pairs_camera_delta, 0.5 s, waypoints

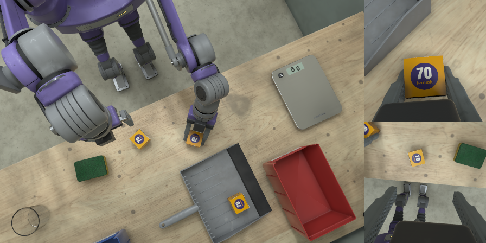R -165 20 690, -1 13 99, -91 41 -7, 80. L 39 57 947, -15 59 79, -96 -27 2, 45. Camera 972, 1 -13 -99

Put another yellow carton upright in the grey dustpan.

R: position x=+0 y=+0 z=+0 | L: position x=+2 y=-2 z=-29 rotation rx=+0.0 ry=+0.0 rz=-0.1 grip=-4
